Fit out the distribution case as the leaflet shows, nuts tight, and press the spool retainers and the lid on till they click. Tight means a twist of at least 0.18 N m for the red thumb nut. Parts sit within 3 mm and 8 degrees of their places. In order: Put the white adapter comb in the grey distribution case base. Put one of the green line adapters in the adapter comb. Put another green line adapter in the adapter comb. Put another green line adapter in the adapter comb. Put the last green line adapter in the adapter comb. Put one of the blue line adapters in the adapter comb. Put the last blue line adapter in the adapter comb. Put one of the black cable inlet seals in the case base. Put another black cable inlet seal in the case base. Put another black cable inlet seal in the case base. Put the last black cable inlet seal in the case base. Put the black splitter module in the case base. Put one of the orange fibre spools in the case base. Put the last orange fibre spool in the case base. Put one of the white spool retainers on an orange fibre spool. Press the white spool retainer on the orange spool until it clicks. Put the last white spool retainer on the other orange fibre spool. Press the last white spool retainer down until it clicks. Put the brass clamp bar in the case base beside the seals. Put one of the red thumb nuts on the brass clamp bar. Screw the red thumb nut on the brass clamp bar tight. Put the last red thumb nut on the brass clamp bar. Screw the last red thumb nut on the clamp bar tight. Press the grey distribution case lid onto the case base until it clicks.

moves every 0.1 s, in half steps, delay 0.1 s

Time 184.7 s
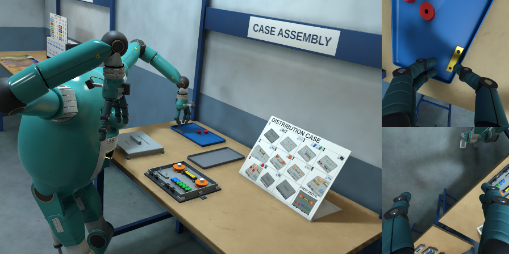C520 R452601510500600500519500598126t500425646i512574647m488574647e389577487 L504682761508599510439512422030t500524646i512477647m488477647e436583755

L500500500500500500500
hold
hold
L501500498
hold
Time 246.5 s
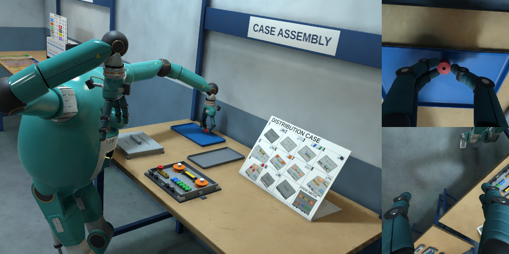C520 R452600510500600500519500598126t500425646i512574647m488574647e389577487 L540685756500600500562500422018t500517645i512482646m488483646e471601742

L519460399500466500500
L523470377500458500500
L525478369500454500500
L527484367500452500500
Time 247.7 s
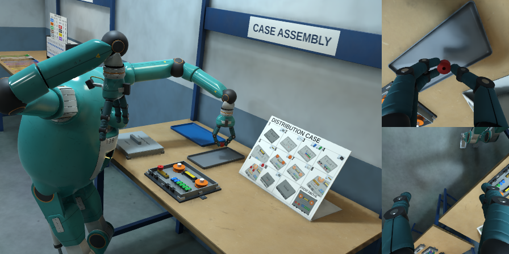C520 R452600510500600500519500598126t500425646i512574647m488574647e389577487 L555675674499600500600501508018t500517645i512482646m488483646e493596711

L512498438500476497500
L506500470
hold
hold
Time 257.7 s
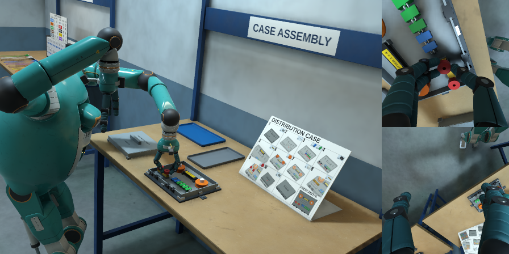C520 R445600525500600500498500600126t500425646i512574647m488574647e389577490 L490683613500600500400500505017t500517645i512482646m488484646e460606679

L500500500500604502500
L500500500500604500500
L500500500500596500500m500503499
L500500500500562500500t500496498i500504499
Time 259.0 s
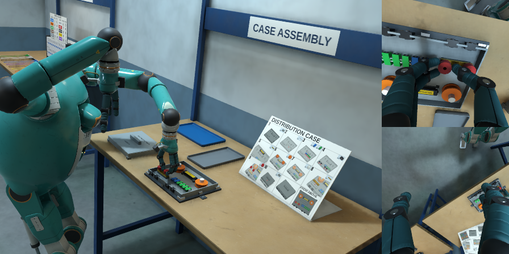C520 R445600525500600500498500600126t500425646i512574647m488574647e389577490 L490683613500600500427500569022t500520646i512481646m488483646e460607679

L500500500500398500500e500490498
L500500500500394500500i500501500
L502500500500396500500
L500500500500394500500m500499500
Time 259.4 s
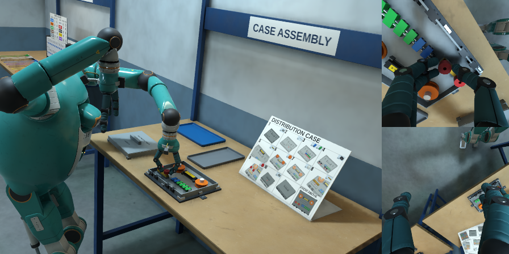C520 R445600525500600500498500600126t500425646i512574647m488574647e389577490 L490683613499600500400499494023t500521646i512480646m488481646e460606679

L500500500500394498500t500501500
L500500498500396498500
L502500498500396500500i500499500m500499500
L502500500498394500500
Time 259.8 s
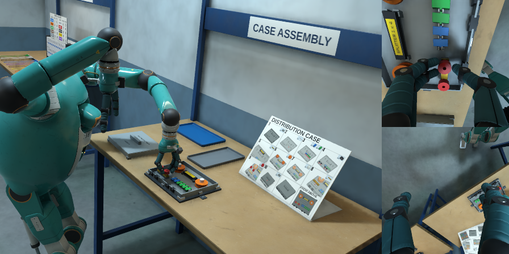C520 R445600525500600500498500600126t500425646i512574647m488574647e389577490 L490683612500600500433500425024t500521646i512480646m488481646e460605678

L502500500500396500500
L500500500500396500500
L500500500500396500500e500488496
L502500502500394500500
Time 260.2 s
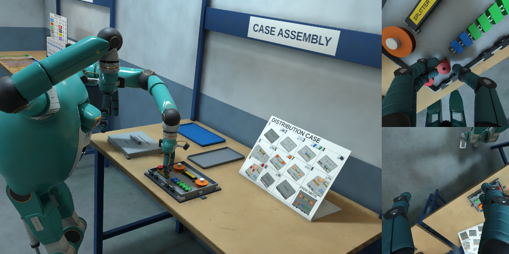C520 R445600525500600500498500600126t500425646i512574647m488574647e389577490 L490683612500600500495500400025t500522646i512480646m488480646e460605678

L502500500500396500500
L500502500500396500500
L500500500500394500500
L500500502500394500500
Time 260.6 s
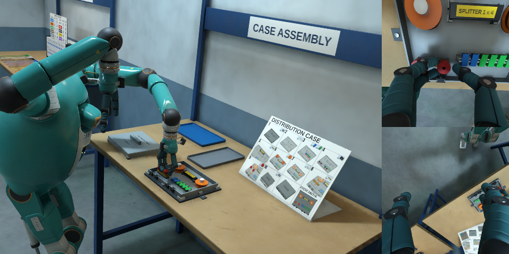C520 R445600525500600500498500600126t500425646i512574647m488574647e389577490 L491683612500600500567500426025t500522646i512480646m488480646e459603677

L500500502500396498500
L500500502500396498500
L500498500500396500500
L500500502500396500500e500486494
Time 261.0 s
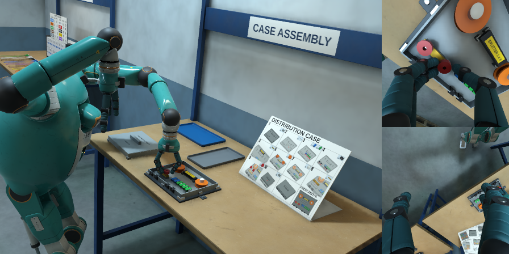C520 R445600525500600500498500600126t500425646i512574647m488574647e389577490 L491683613501600500600499505025t500522646i512480646m488480646e459601677

L500500502500394500500
L500500500498394500500
L500498500498396500500
L498500502500396500500
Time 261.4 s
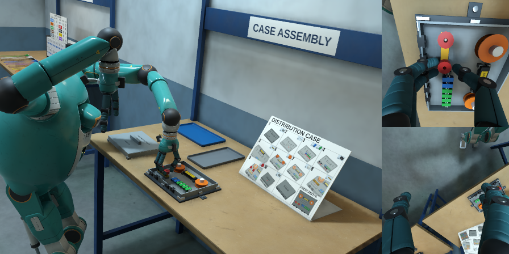C520 R445600525500600500498500600126t500425646i512574647m488574647e389577490 L491683613500600500567500574025t500522646i512480646m488480646e459598676

L498500500500394500500
L498500498500402500500
L500500500500440500500
L500500500500478500500
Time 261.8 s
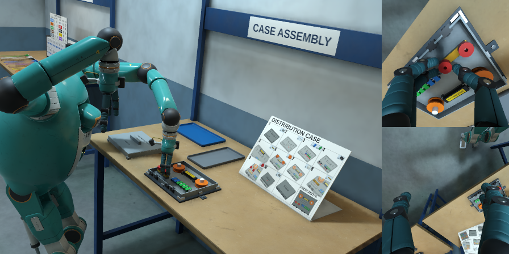C520 R445600525500600500498500600126t500425646i512574647m488574647e389577490 L490683613500600500507500600025t500522646i512480646m488480646e459596675

hold
hold
Lt500496500i500503501m500503501
Lt500495500i500504501m500504501
Lt500495500i500504500
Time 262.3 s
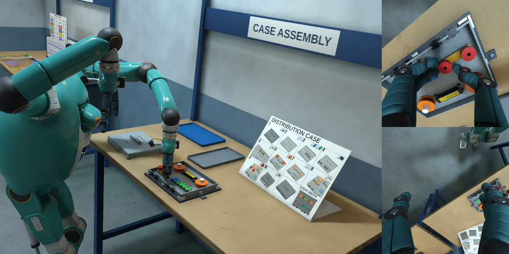C520 R445600525500600500498500600126t500425646i512574647m488574647e389577490 L490683613500600501497499600025t500521646i512480646m488480646e459596675

Lt500501500i500506500m500506500
Lt500501499i500506499m500506499
Lt500497499i500501499m500502499
Lt500491498i500502499m500503499
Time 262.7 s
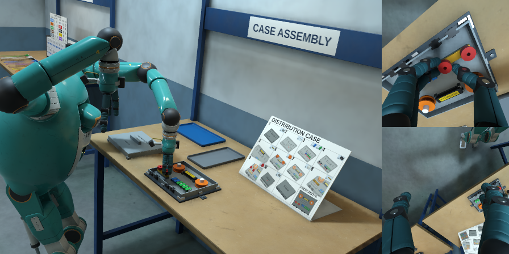C520 R445600525500600500498500600126t500425646i512574647m488574647e389577490 L490683613500600500497500600020t500521646i512484647m488484647e459596675

L500500502t500488496i500503498m500504498
L500500502500502500500i500505498m500505498
L500500500500516500500t500491497m500506498
L500500498500534500500i500506498
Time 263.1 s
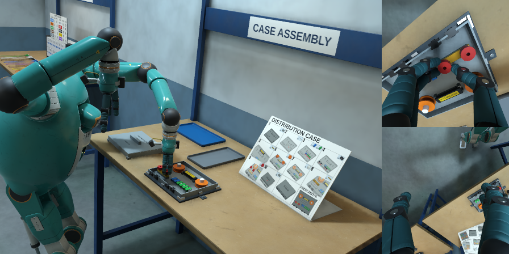C520 R445600525500600500498500600126t500425646i512574647m488574647e390577490 L490683613500600501498499600018t500518645i512483647m488484647e459596675

L502500498500564500500
L502500500500590500500
L502500500500602500500
L502500498500604500500m500505498
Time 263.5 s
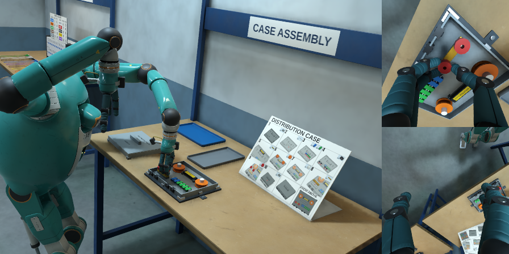C520 R445600525500600500498500600126t500425646i512574647m488574647e389577490 L490683613500600500542500591018t500518646i512483647m488484647e459598676

L502500498500606500500t500493498i500505498
L502500498500606500500t500492497i500506498
L500500498502606500500m500506498
L500500498502606500500i500507498
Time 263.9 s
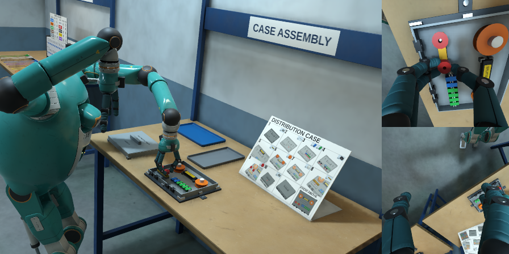C520 R445600525500600500498500600126t500425646i512574647m488574647e389577490 L491683613500600500597500526018t500518646i512483647m488484647e459601677

L500500498500604500500
L500500498500606500500
L500500498500606500500
L500500498500606500500t500493498e500502498
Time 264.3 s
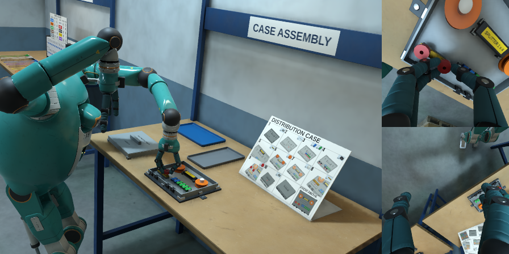C520 R445600525500600500498500600126t500425646i512574647m488574647e389577490 L491683613500600500591500459018t500518645i512483647m488484647e460602678

L500500498500606500500t500492498
L500500498500606500500
L500500498500604500500
L500500500500604500500
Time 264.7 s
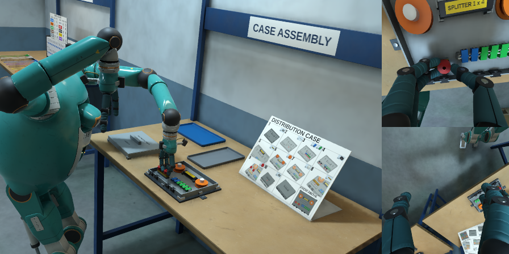C520 R445600525500600500498500600126t500425646i512574647m488574647e389577490 L490683612500600500525500403017t500518646i512483647m488484647e459604678

L500500500500606500500
L500502500500606500500
L500502500500606500500
L500500500500606500500
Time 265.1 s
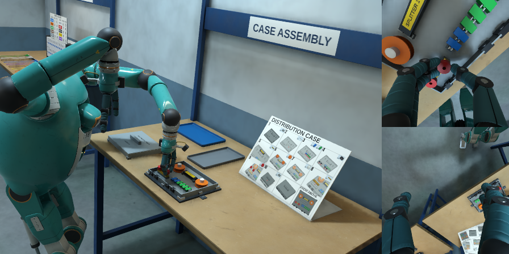C520 R445600525500600500498500600126t500425646i512574647m488574647e389577490 L490683612500600500458500409018t500518646i512483647m488483647e460605678

L500500500500606500500
L500502500500606500500
L500502500500604500500
L500500500500604500500
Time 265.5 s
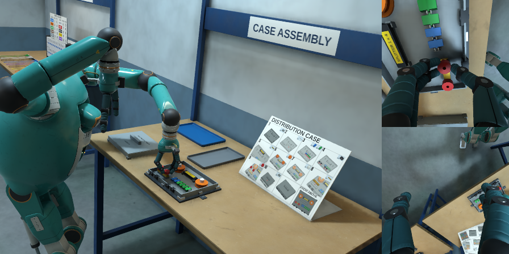C520 R445600525500600500498500600126t500425646i512574647m488574647e389577490 L490683613500600500403500475017t500518646i512483647m488484647e460607679

L502502500500604500500
L502502500500606500500
L500502500500606500500
L500502498500598500500
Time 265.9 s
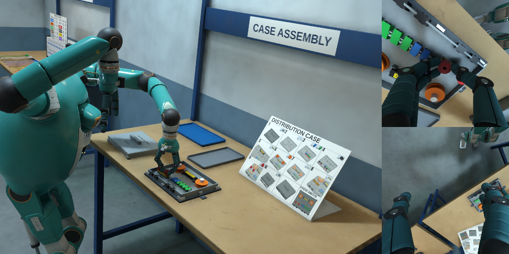C520 R445600525500600500498500600126t500425646i512574647m488574647e389577490 L490683613500600500409500542017t500518646i512483647m488484647e460607679

L500502498500562500500
hold
hold
L500500498500500500500
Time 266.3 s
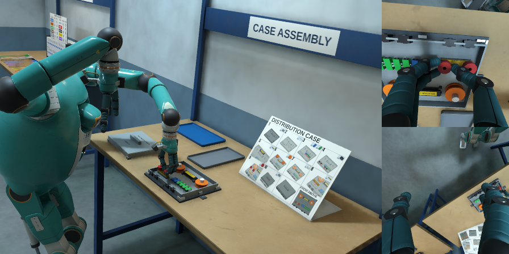C520 R445600525500600500498500600126t500425646i512574647m488574647e389577490 L490683613500600500438500579017t500518646i512484647m488484647e460608680

hold
Lt500494497i500505498m500505498
L500502498500496500500t500498499i500502499m500502499
L500502498500492500500t500501500i500499500m500499500
L500500498500482500500t500502500i500497500m500497500
L498500498500466500500t500503500i500496500m500496500
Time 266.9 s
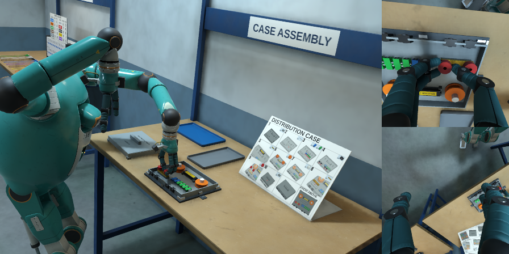C520 R445600525500600500498500600126t500425646i512574647m488574647e389577490 L490683613500600500437500577019t500520646i512483646m488484647e460608680

L498500498500436500500t500503500i500496500m500496500e500492498
L500500500500408500500
L500500500500396500500t500501500
L500502500500396500500
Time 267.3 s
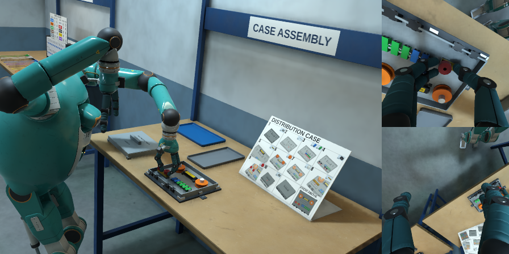C520 R445600525500600500498500600126t500425646i512574647m488574647e389577490 L490683613500600500409500542026t500523646i512479647m488480647e460607679

L500500500500396500500t500499500
L500500500500394500500
L502500498500394498500
L502500498500394498500
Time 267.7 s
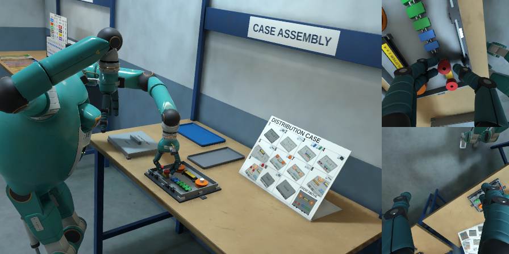C520 R445600525500600500498500600126t500425646i512574647m488574647e389577490 L490683613499600500410500456026t500522646i512479647m488479647e460606679

L500500498500396500500e500490498
L500500500498396500500
L502500500500396500500
L502498500500396500500
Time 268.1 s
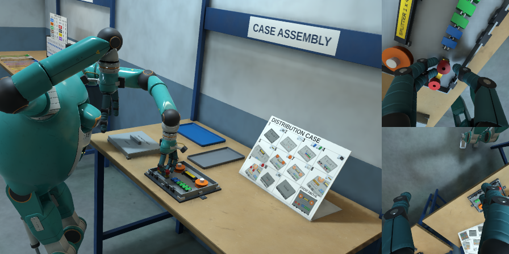C520 R445601525500600500498500600126t500425646i512574647m488574647e390577490 L490683612500600500467500406026t500522646i512479647m488479647e460605678

L500500500500396500500
L500500502500396500500
L502500500500396500500
L502500500500394498500
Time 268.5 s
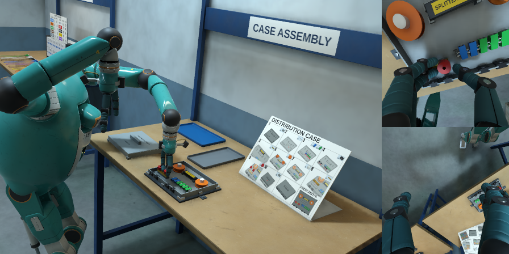C520 R445600525500600500498500600126t500425646i512574647m488574647e389577490 L490683612500600500543500410026t500522646i512479647m488479647e460604678

L500500500500394498500e498486496
L500500502500394500500
L500500502498396500500
L500502502498396500500
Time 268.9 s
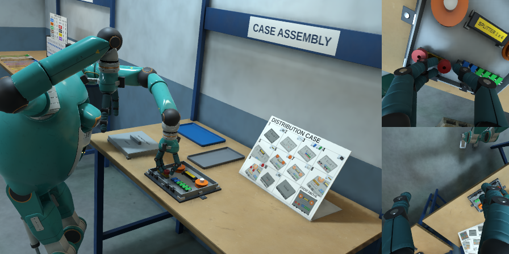C520 R445600525500600500498500600126t500425646i512574647m488574647e389577490 L491683613500600500591500458026t500522646i512479647m488479647e459602677

L502498502500394500500
L500500500500394500500
L498500500500396500500
L498500500500396500500
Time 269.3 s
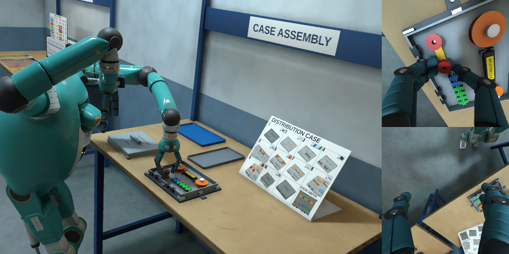C520 R445600525500600500498500600126t500425646i512574647m488574647e389577490 L491683613501600500594499535026t500522646i512479647m488479647e459600677

L500500502500394500500
L500500502498396500500e498484494
L500500500498396500500
L498500500500402500500
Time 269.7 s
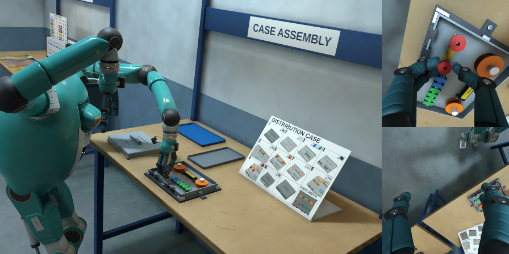C520 R445600525500600500498500600126t500425646i512574647m488574647e389577490 L491683613500600500543500590026t500522646i512479647m488479647e459598676

L498502500500440500500
L500498500500478500500
hold
hold
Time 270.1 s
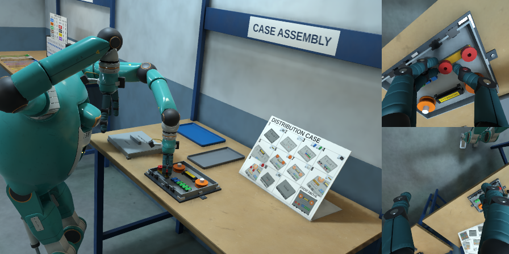C520 R445601525500600500498500600126t500425646i512574647m488574647e389577490 L490683613500600500497500600026t500522646i512479647m488479647e459596675

Lt500494500i500504500m500505500
Li500505500
Lt500493499i500505500m500506500
Lt500499499i500505500m500506500
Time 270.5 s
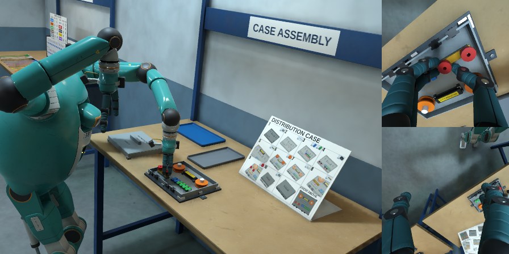C520 R445600525500600500498500600126t500425646i512574647m488574647e389577490 L490683613500600500497500600020t500519646i512482647m488482647e459596675

Li500505500m500501499
Lt500495498i500502499m500503498
Lt500490497i500503498m500504498
Lt500488496i500504498m500506498
L500500500500502500500t500490497i500504499
L500500498500516500500
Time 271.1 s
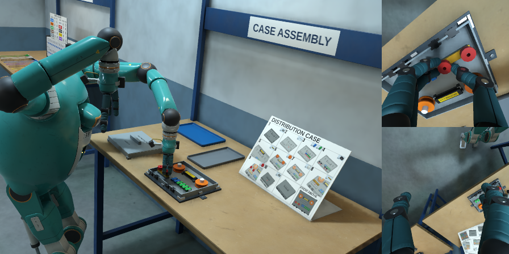C520 R445600525500600500498500600126t500425646i512574647m488574647e389577490 L490683613500600500497500600017t500518646i512484646m488483647e459596675

L500500498500534500500
L502500498500564500500i500505498
L502500498500590500500t500490497m500507498
L502500498500602500500
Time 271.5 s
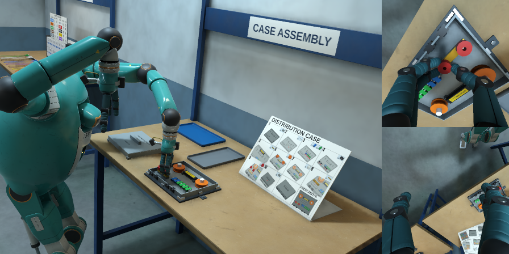C520 R445600525500600500498500600126t500425646i512574647m488574647e389577490 L490683613500600500541500591017t500518646i512484646m488484647e459598676

L502500498500606500500
L500500498500606500500
L500500498500604500500
L500500496500606500500
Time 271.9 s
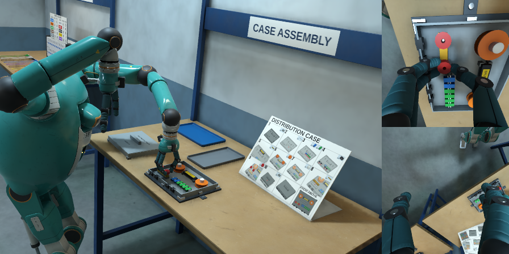C520 R445600525500600500498500600126t500425646i512574647m488574647e389577490 L491683613500600500594500535017t500518646i512484646m488483647e459600677

L500500498500604500500
L500500498502604500500
L500500498502606500500
L500500498500606500500
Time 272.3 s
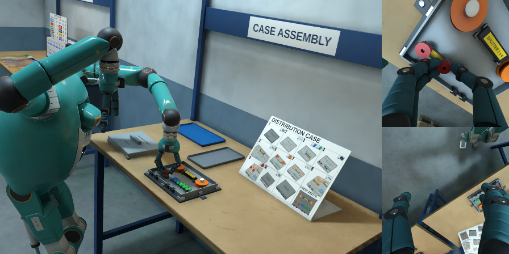C520 R445600525500600500498500600126t500425646i512574647m488574647e389577490 L491683613500600500591500459017t500517646i512483646m488483647e459602677

L500500498500604500500
L500500498500604500500
L500500500500606500500
L500500500500606500500
